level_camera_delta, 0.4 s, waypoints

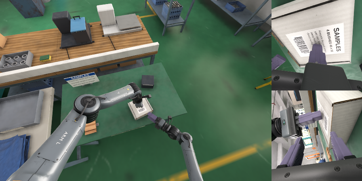R 108 808 191, -76 16 63, 13 99 -9, 60. L 46 835 283, 23 97 -3, 1 3 100, 0. Base. Head 0 63. Camera 1714, 0 89 45, 100 0 0

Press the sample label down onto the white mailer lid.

R500501500500500500500 L502498497500500500501 B500500500 E500500
